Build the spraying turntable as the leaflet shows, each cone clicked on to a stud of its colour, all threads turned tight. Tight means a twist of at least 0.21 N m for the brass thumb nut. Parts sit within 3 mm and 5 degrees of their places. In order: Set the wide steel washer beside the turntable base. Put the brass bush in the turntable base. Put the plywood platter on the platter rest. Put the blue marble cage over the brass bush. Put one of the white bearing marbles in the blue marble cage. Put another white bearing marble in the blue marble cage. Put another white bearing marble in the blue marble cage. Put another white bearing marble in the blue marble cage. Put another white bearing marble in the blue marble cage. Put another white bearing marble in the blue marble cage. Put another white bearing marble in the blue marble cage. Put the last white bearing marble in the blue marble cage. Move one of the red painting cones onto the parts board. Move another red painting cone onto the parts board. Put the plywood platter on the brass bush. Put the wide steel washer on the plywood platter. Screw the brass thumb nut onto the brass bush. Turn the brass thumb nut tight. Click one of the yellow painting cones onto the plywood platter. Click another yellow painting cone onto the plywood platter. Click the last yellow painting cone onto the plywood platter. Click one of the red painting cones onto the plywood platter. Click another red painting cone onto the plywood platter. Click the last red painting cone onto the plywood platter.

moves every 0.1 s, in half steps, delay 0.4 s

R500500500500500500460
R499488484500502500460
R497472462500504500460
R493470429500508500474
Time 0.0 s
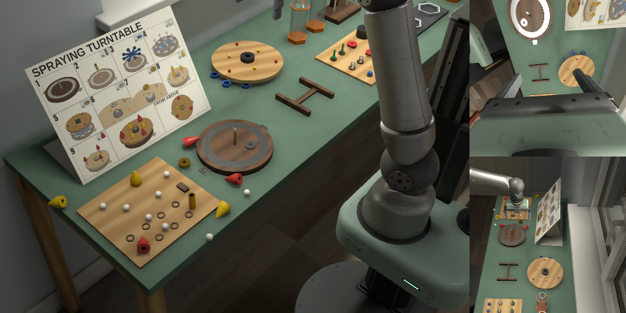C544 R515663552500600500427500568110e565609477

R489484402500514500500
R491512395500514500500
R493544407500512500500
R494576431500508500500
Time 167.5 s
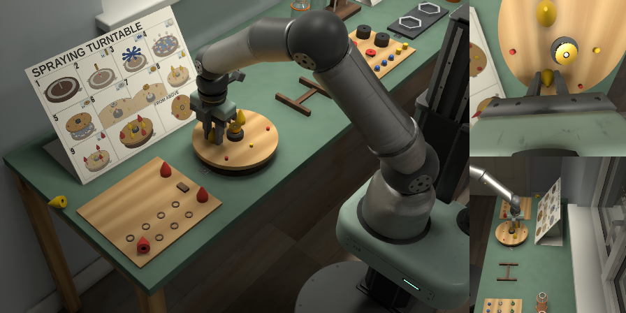C544 R488731510500600500576500436025e535622451

hold
hold
hold
R499468499
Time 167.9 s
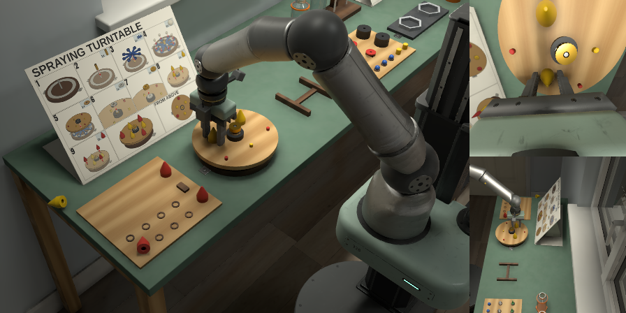C544 R488731509500600499576500436037e535622451

R493440496501496499504
R471438484504482499500
R441454470506464497500
R424474462509444497500
R415492457511432497500
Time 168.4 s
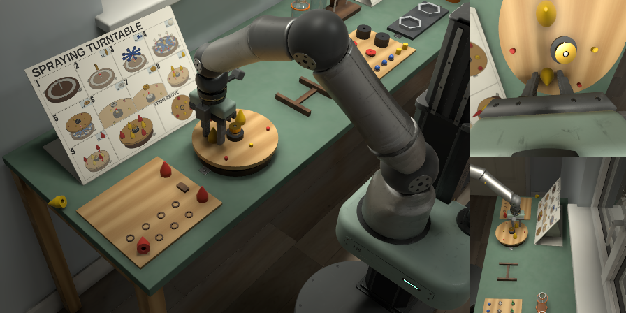C544 R488728509500600499576500436037e536621451

R406498454513428499500
R399500450513426499500
R398500448513426499500
R396502447511426500500
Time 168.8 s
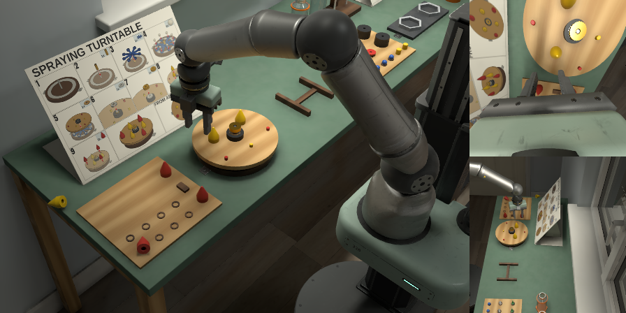C544 R475717502501600505593501465041e536621446

R395500448510426504500
R395500448510426507500
R395500445508428509500
R394500444507428510500
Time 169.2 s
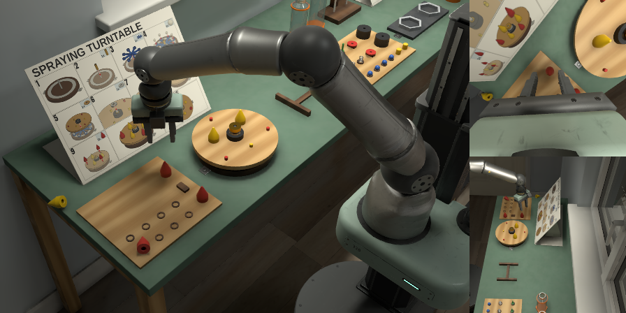C544 R452717491497599515598500521041e528628443

R398504448508426511500
R405512450508428511500
R413528453505438509500
R424540459504450507500
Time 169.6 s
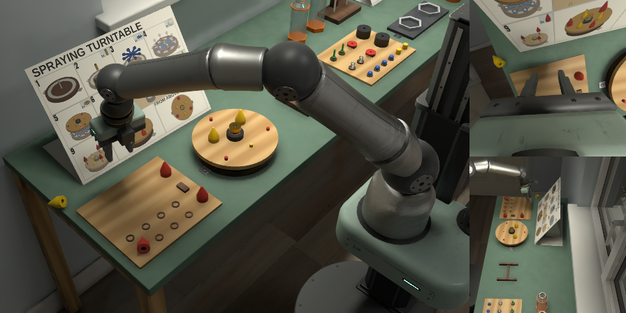C544 R429717479483597516571501570041e521635445

R445542472501466507500
R468534484500480506500
R486520494500490503500
hold
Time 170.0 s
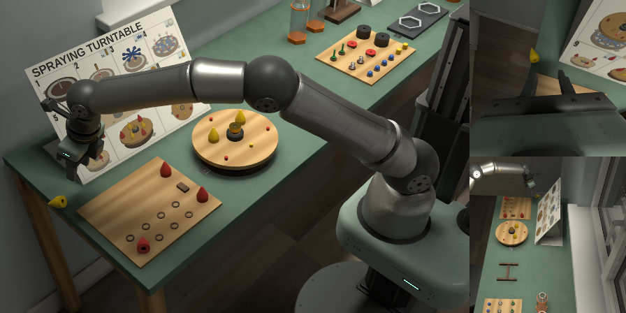C544 R408721468470595509527500596041e512646448

hold
hold
hold
R496520501500502500500
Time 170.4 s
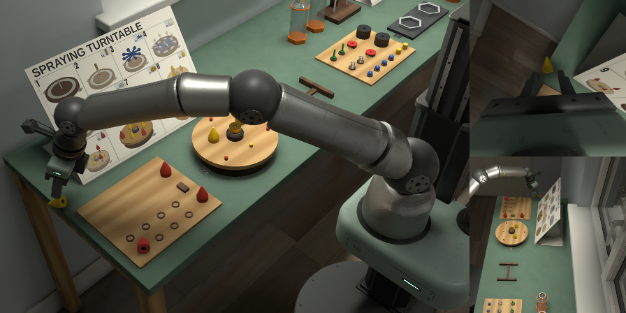C544 R402727464466594505513500599041e509651450

R490540501
R490550501
R493544501
R494536500
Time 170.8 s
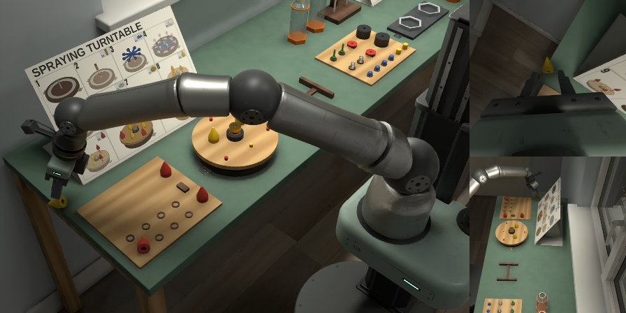C544 R402728465466594505514500599041e509651450

R496524501
R499512501
hold
hold
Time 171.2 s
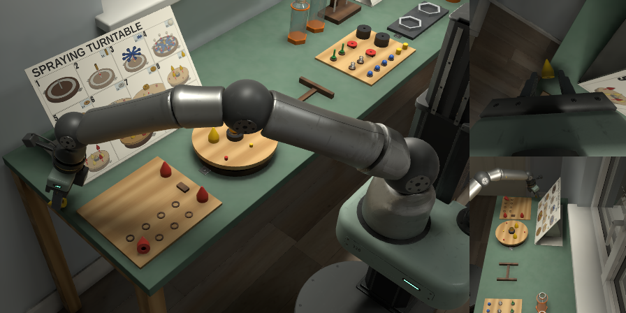C544 R400738465466594505514500599041e506656450

R500500500500500500482
hold
hold
hold
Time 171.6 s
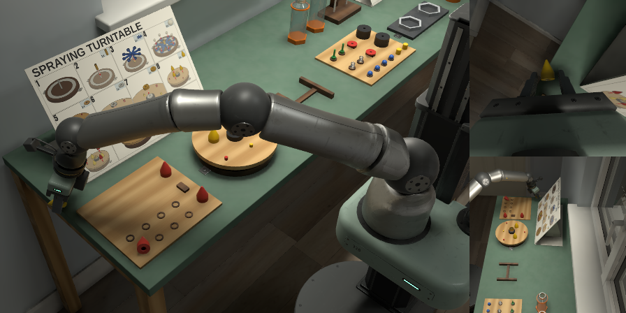C544 R400740465466594505514500599041e505658450

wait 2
R507474496500508500500
R520450492500518500500
R541454482500534500500
R560478476500552500500
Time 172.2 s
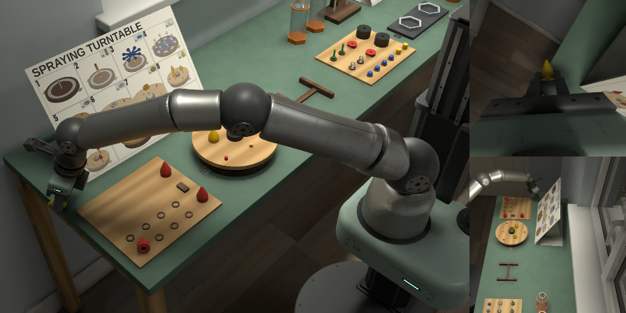C544 R400740465466594505514500599027e505658450

R573490469500564500500
R580496468501568499500
R583500468501570499500
R581502466500570500500
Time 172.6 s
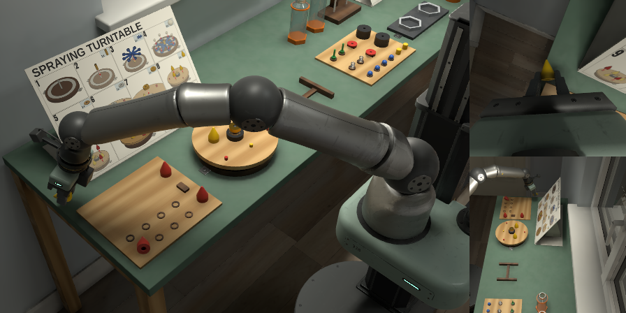C544 R406732462468594511534500594027e509651445

R574512470500562500500
R561522474501550499500
R539530482500532497500
R517530492499514499500
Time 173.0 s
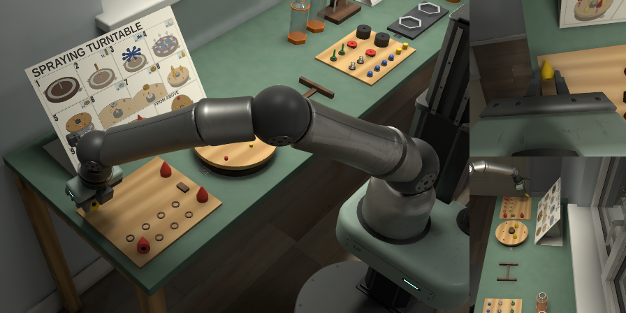C544 R426732454479594527580501560027e521642423

R506518500
R501506499500500500515
hold
hold
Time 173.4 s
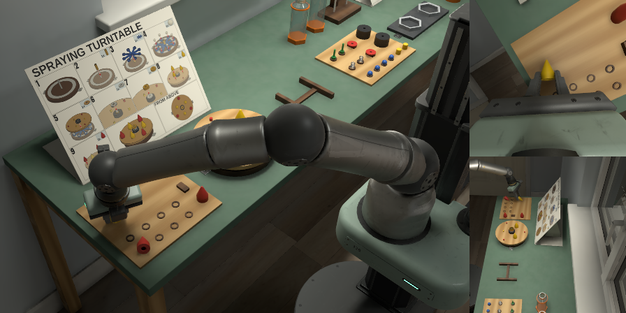C544 R435736450487594532593500538027e524643416

hold
hold
hold
R500502500478500491500e484496538
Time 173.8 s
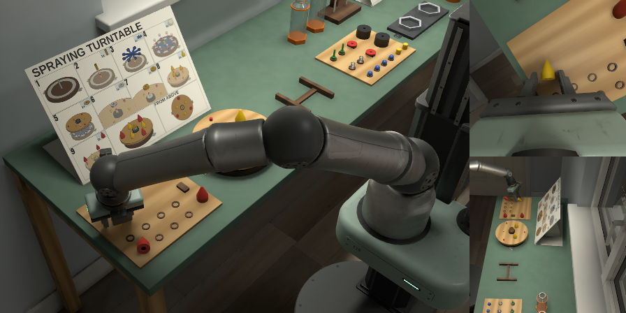C544 R435738450487594532593500537042e523644416

R501502499454500481500
R500500503440502475500
R502498496433500473500
R500498497427500473500
R500496497427500473500
R500500497427500473500
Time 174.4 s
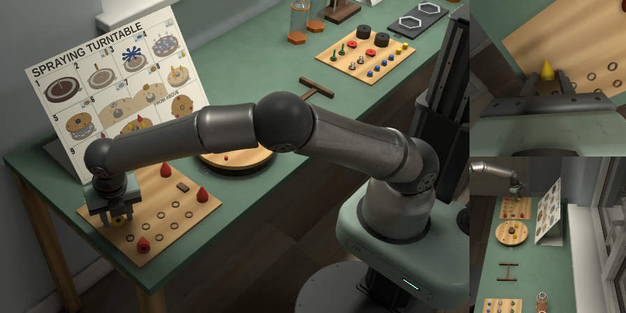C544 R436738450497599510593499537042e520643424

R500500497430500473500
R500498500444500479500
R500498500459502486500
R500498500477502494500
